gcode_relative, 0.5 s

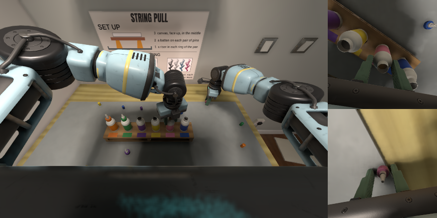R 628 -286 883, -1 2 -100, 97 -24 -1, 35. L 406 -30 988, 3 0 -100, 36 -93 1, 38. Base. Head 0 50. Camera 127 0 1408, 64 0 -77, 0 -100 0

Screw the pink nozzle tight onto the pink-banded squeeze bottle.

T1 G91 G1 X0.0 Y0.0 Z0.0 A0.0 B0.0 C0.0 S19.7
T2 G91 G1 X0.0 Y0.0 Z0.0 A0.0 B0.0 C0.0 S51.3
